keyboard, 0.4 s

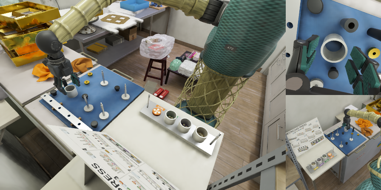R -344 497 518, 1 100 1, 57 -1 82, 66. Camera 567, 5 72 69, 100 -7 0

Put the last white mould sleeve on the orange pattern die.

> f19 w1
